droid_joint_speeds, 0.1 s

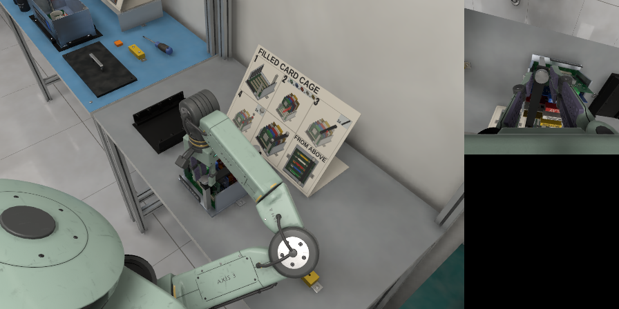R joints 56 108 -61 115 -61 106 -101, 596 46 160, 1 0 -100, 19 98 0, 30. Torso joints 593. Base. Camera 75 -324 989, 57 32 -76, 48 -88 0

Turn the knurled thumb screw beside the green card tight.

[0.00, -0.03, 0.01, 0.00, -0.01, 0.01, -0.11, 1.00, 0.000, 0.000, 0.000, 0.00]
